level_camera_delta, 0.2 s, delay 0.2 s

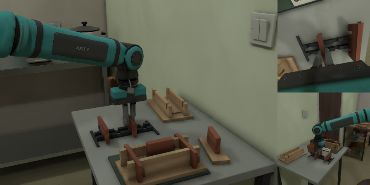R -43 431 902, 0 100 0, -93 0 -36, 10. Camera 473, -1 34 94, 100 3 0

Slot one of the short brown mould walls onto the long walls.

R502477504500498500490
